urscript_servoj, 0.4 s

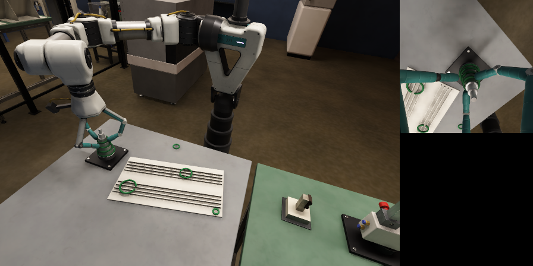R joints 92 52 -83 90 -91 96 21, 557 -251 57, -4 0 -100, -96 -29 4, 35, tips 0 -23 168, 22 12 169, -21 12 168. Torso joints 296. Camera 888 196 530, -73 -26 -63, -40 91 8
servoj([1.5977, 0.9139, -1.4550, 1.5685, -1.5872, 1.6775, 0.3638])
rq_move(204)
set_thumb([0.000, -0.023, 0.168])
set_index([0.022, 0.012, 0.169])
set_middle([-0.021, 0.012, 0.168])
set_torso([0.296])

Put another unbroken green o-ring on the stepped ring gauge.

servoj([1.5950, 0.9134, -1.4581, 1.5704, -1.5938, 1.6763, 0.3663])
rq_move(226)
set_index([0.018, 0.012, 0.167])
set_middle([-0.018, 0.012, 0.167])
